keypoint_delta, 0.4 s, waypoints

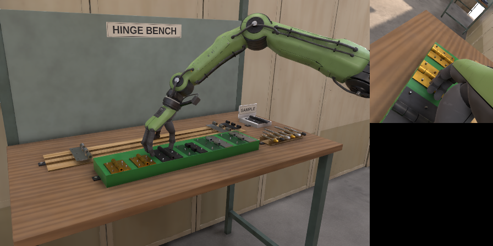R -71 367 902, 8 100 5, -84 10 -53, 55, tips 15 12 124, 24 85 126, 7 80 125, -10 40 66. Base. Camera 431, 1 29 96, 100 -2 0

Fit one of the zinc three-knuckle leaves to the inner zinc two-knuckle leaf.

R526481638513496505511502485t500496501m500505500r500500500 B500500500
